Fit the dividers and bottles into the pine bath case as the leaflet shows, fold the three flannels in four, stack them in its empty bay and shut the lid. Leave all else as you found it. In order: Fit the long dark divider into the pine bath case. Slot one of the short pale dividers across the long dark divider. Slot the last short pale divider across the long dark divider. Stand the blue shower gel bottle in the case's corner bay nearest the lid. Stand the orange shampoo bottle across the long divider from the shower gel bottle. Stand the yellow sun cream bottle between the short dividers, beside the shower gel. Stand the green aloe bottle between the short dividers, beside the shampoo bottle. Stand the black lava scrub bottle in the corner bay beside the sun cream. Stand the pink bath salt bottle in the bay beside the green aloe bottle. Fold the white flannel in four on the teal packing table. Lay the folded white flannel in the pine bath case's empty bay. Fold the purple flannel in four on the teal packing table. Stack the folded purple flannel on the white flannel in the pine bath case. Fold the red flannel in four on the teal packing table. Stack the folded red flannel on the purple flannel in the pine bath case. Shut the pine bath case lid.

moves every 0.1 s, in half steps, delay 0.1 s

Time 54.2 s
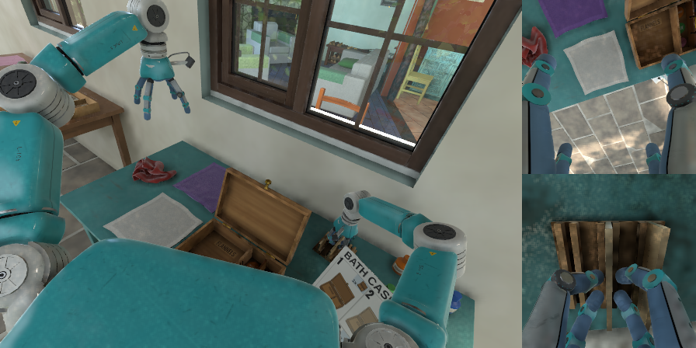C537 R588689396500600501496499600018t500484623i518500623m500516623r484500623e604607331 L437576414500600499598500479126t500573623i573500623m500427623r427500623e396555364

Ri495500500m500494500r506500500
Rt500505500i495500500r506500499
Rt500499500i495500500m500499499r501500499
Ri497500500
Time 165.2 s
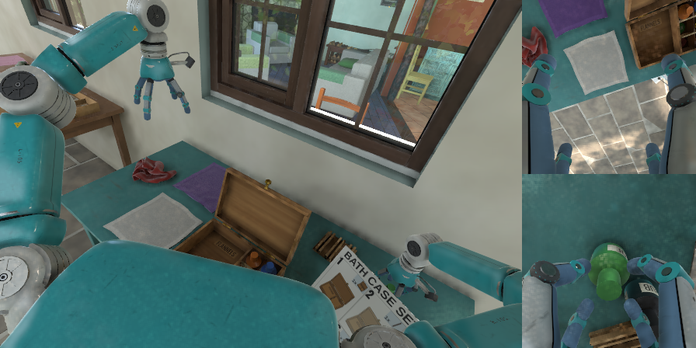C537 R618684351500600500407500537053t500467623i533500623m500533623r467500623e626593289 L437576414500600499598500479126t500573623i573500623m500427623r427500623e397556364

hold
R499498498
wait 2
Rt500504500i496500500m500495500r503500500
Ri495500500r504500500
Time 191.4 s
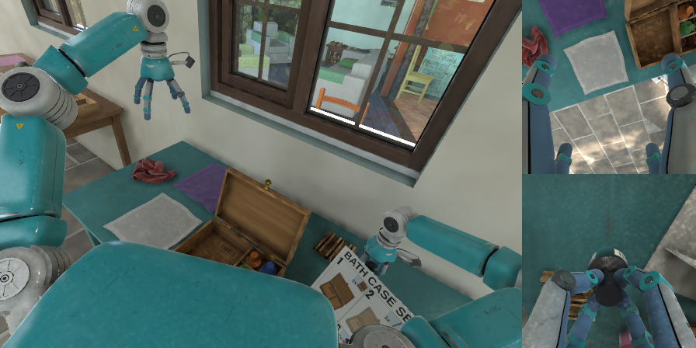C537 R599668360501600500401501485019t500483623i516500623m500515624r484500623e624591296 L437576414500600499598500479126t500573623i573500623m500427623r427500623e397556364

R499406498m502478488e497464486
R497404499m502478488e496464489
R498404501m502478488e495468491
R497408499m502478488
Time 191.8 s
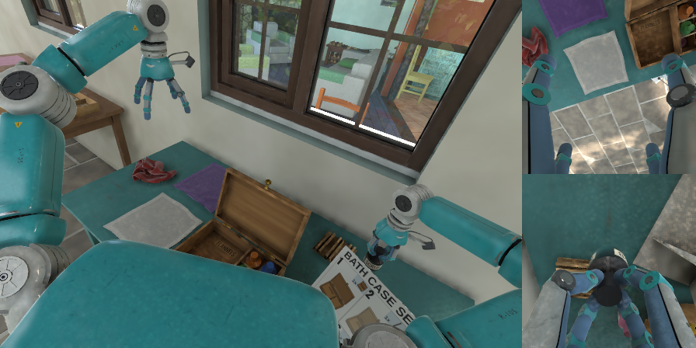C537 R599649361501600501401501485019t500483623i516500623m500515624r484500623e623584293 L437576414500600500598500479126t500573623i573500623m500427623r427500623e396555364

R498406501m502478488
R497406499m502478488
R497406499m502478488
R493410498m502478488
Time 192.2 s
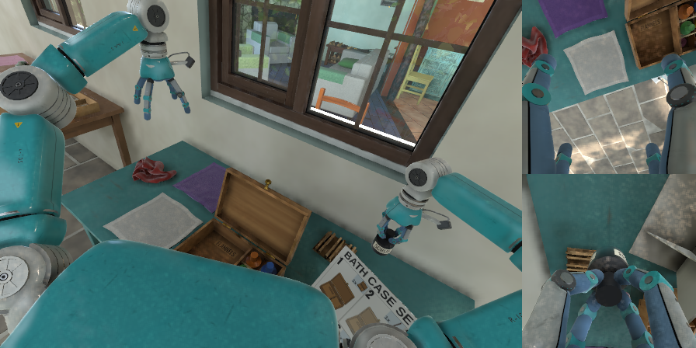C537 R599630361500600501401501485019t500483623i516500623m500515624r484500623e622579292 L437576414500600499598500479126t500573623i573500623m500427623r427500623e397556364

R486418496m502478488
R470434494m502478488
R454450491m502478488
R436470486m503478488e488478513
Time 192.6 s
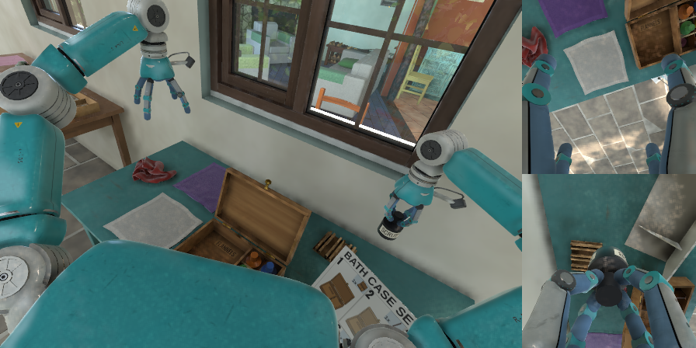C537 R595613361501600500401501485019t500483623i516500623m500515624r484500623e620574294 L437576414500600499598500479126t500573623i573500623m500427623r427500623e397556364

R424484482m503478488
R415492481499498503500m503478488
R411496481m503478488
R411500481m503478488
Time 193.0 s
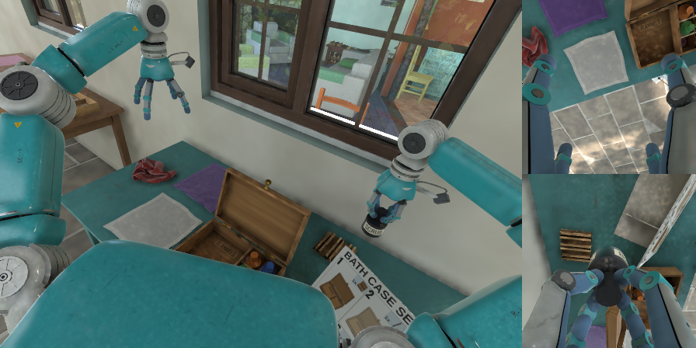C537 R580609357500600500401500485019t500483623i516500623m500515624r484500623e618571297 L437576414500600500598500479126t500573623i573500623m500427623r427500623e397556364

R408500479m503478488r518501490
R408498479i478501488m503478488r518501490
R410498479t501515492i478501488m503478488r518501490e470478540
R411498481t501515492i478501488m503478488r518501490e464476542
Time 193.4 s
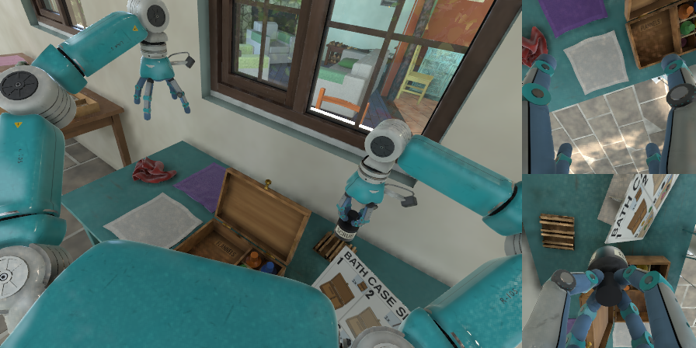C537 R560609354500600500401500484019t500483623i516500623m500515624r484500623e613568305 L437576414500600499598500479126t500573623i573500623m500427623r427500623e397556364

R410498479t501515492i478501488m503478488r518501490e459478546
R410498479t501515492i478501488m503478488r518501490e453478548
R411498481t501515492i478501488m503478488r518501490e449476548
R411500481t501515492m503478488r518501490e444478547
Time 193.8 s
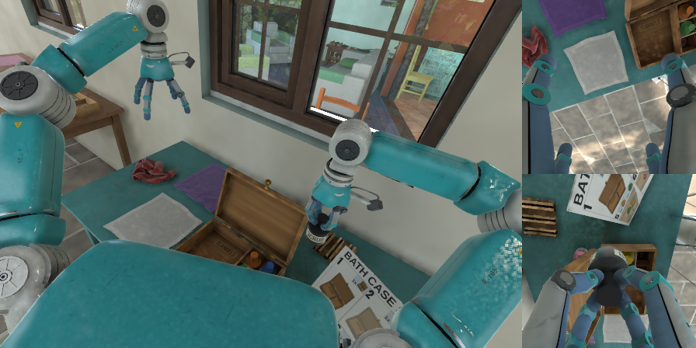C537 R541610350500600500401500484019t500483623i516500623m500515624r484500623e605563315 L437576414500600499598500479126t500573623i573500623m500427623r427500623e396556364

R412504480t501515492m503478488r518501490e442480546
R419514480t501515492i478501488m503478488r518501491
R427526479t501515492i478501488m503478488r518501491
R440542479t501515492i478501488m503478488r518501491
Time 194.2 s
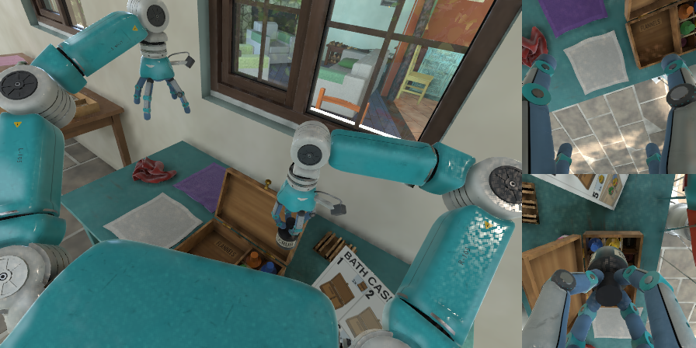C537 R523612346500600500401500485019t500483623i516500623m500515624r484500623e592559325 L437576414500600500598500479126t500573623i573500623m500427623r427500623e396555364

R448556478t501515492i478501488m503478488r518501490
R454568478t501515492i478501488m503478488r518501490
R459574480t501515492i478501488m503478488r518501490e458520536
R464578483t501515492i478501488m503478488r518501490e459522534
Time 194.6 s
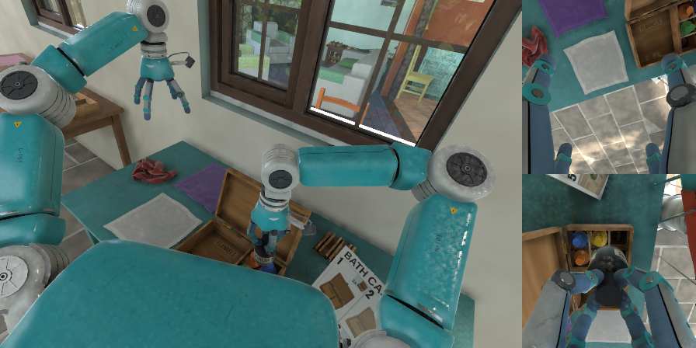C537 R511624341500600500401500485019t500483623i516500623m500515624r484500623e582561333 L437576414500600499598500479126t500573623i573500623m500427623r427500623e396555364

R469580483t501515492i478501487m503478488r518501490e459530535
R476582487t501515492m503478488r518501490e463538534
R484582491t501515492i478501488m503479488r518501490e471542531
R492580494t501515492i478501488m503479488r517501490e478544527
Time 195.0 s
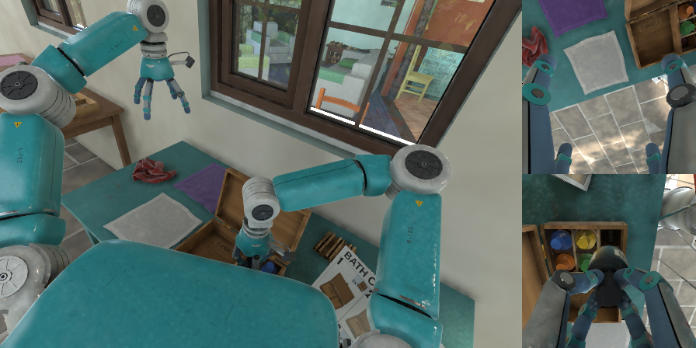C537 R504642338500600500401500484019t500483623i516500623m500515624r484500623e574567341 L437576414500600500598500479126t500573623i573500623m500427623r427500623e396555364

R497576497t501515492i478501488m503479488r517501490e483544523
R499564498t501515492i478501488m503478488r517501490
R499548498500502500500t501515492i478501488m504479488r517501491
R499530498t501515492i478501488m504479488r517501491
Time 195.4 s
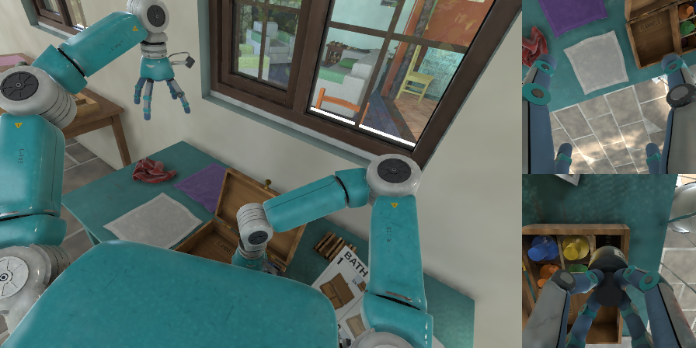C537 R503658338500600500401500484019t500483623i516500623m500515624r484500623e569576346 L437576414500600499598500479126t500573623i573500623m500427623r427500623e397556364

R500518500500500500500t501515492i478501488m504479488r517501491
Rt501515492i478501488m504479488r517501491
R501500497t501515492i478501488m504479488r517501491
Rt501515492i478501487m504479488r517501491
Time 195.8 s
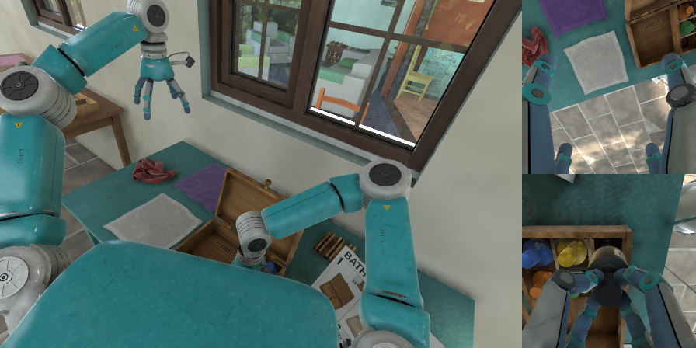C537 R503664338500600500401500485019t500483623i516500623m500515624r484500623e569580347 L437576414500600500598500479126t500573623i573500623m500427623r427500623e397556364

R499496498t501515492i478501487m504479488r517501491
Rt501515492i478501488m504479488r517501491
R499498498t501515492i478501488m504479488r517501491
R499500498t501515492i478501488m504479488r517501491
R501504497t501515492i478501488m504479488r517501491
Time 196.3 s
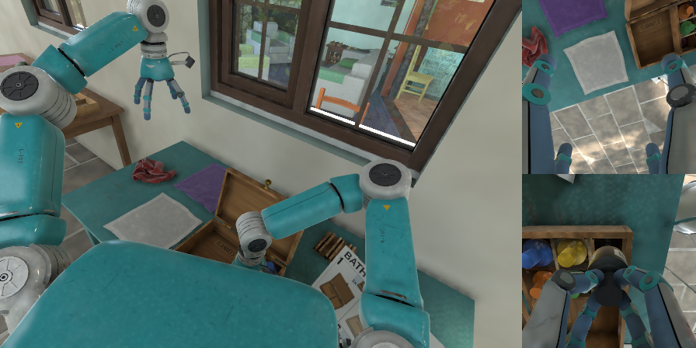C537 R503664338500600500401500485019t500483623i516500623m500515624r484500623e569580347 L437576414500600499598500479126t500573623i573500623m500427623r427500623e397556364

R501508497t501515492i478501487m504479488r517501491
R499510498t501515492i478501487m504479488r517501491
R499508498t501515492i478501487m504479488r517501491
R499508498t501515492i478501488m504479488r517501491
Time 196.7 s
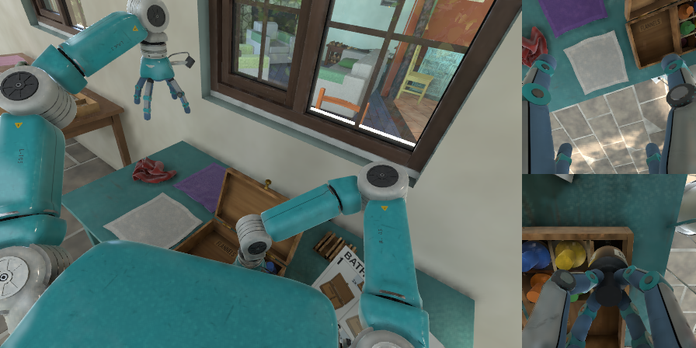C537 R503666338500600500401500485019t500483623i516500623m500515624r484500623e568581348 L437576414500600499598500479126t500573623i573500623m500427623r427500623e397556364

R499508498t501515492i478501488m504479488r517501491
R500508500t501515492i478501488m504479488r517501491
R501508497t501515492i478501488m504479488r517501491
R501508497t501515492i478501487m504479488r517501491
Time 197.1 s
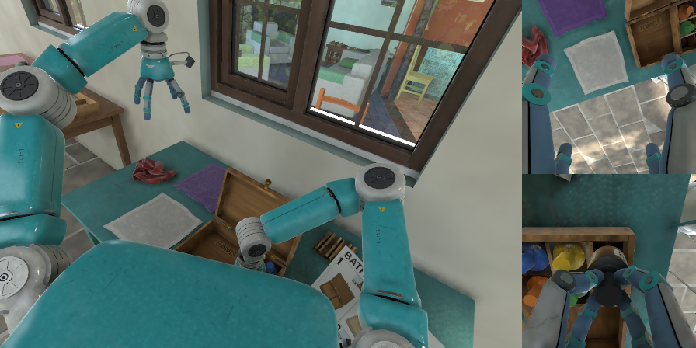C537 R503668338500600500401500485019t500483623i516500623m500515624r484500623e568583348 L437576414500600499598500479126t500573623i573500623m500427623r427500623e397556364

R499508498t501515492i478501487m504479488r517501491
R499508498t501515492i478501487m504479488r516501491
R499508498t501515492i478501488m504479489r516501492
R499510498t501515492i478501488m504479489r516501492
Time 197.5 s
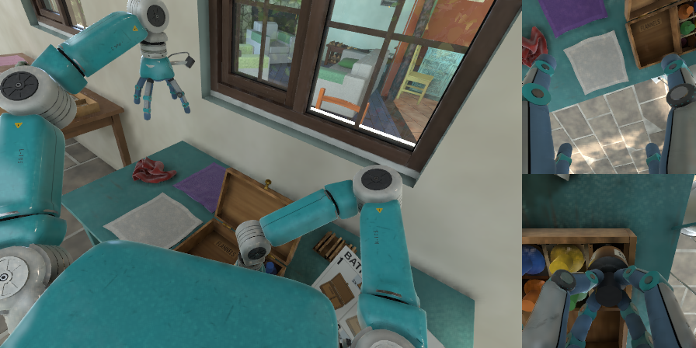C537 R503671338500600500401500485019t500483623i516500623m500515624r484500623e567585349 L437576414500600499598500479126t500573623i573500623m500427623r427500623e397556364

R499510498t501515492i478501488m504479489r516501492
R499508498t501515492i478501487m504478488r517501491
R500508500t501515492i478501487m504478488r517501491
R500508500t501515492i478501487m504478488r517501491
